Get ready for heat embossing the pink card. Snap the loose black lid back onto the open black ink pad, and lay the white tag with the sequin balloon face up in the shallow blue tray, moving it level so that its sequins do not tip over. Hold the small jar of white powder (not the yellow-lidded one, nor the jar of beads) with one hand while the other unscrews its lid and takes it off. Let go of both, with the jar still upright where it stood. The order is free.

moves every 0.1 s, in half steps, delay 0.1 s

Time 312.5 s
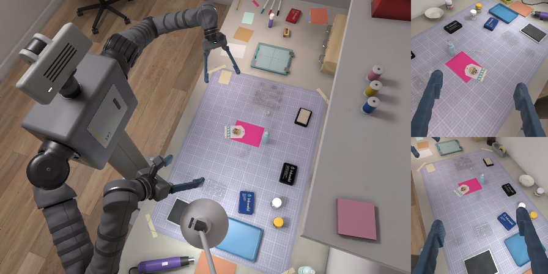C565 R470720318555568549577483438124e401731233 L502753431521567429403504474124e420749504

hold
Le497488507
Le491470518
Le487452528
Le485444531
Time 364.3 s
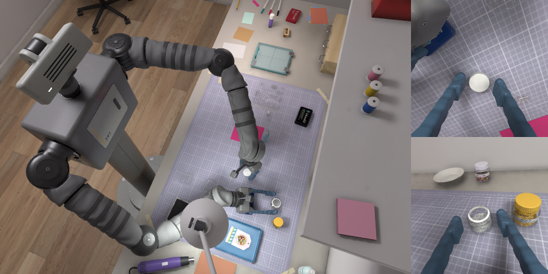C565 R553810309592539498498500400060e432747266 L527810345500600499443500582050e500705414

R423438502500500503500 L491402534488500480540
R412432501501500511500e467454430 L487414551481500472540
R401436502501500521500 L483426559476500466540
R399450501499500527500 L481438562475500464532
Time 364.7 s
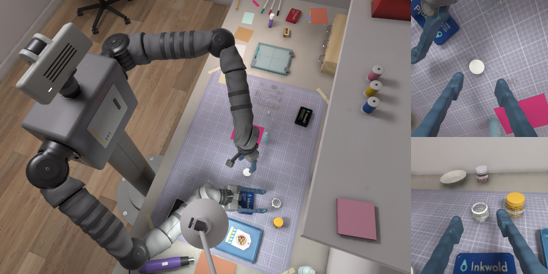C565 R540801310591541498498500400060e426743255 L526794350511599493444512582068e501691427

R408460503500500528500 L478444559475500467500e475478626
R429474502500500523500 L482456547480500474500e478504610
R453484501501500518500 L488468534485500480500e480516582
R474494500 L495484519
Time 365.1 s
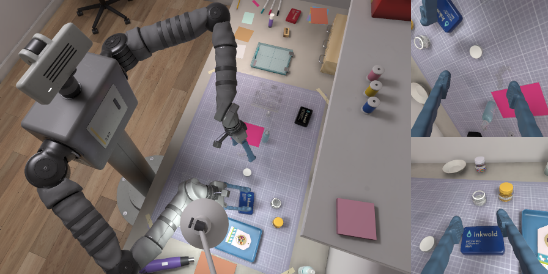C565 R524793310584554498498500400060e422734246 L523784360530593479448535578100e497686449

hold
L499500502
hold
hold
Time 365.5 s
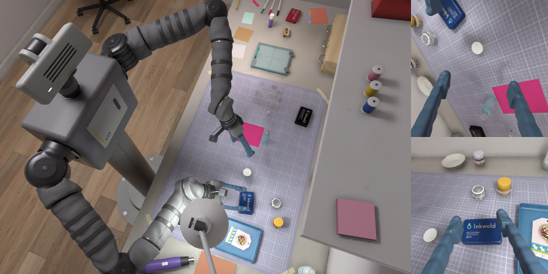C565 R521792310582558498498500400060e421732245 L522781362535591476450540577100e496687454

hold
hold
hold
hold
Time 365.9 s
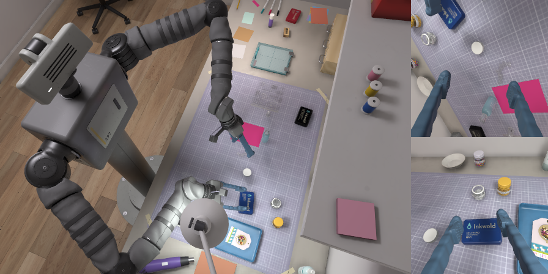C565 R521792310582558498498500400060e421732245 L522781362535591476450540577100e496687454

hold
hold
hold
hold
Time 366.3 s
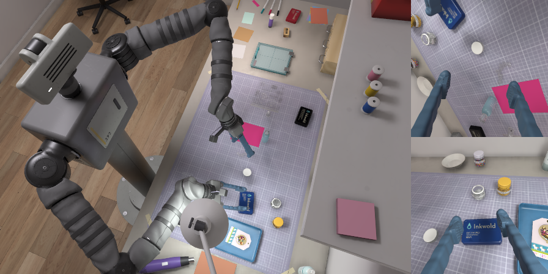C565 R521792310582558498498500400060e421732245 L522781362535591476450540577100e496687454

done
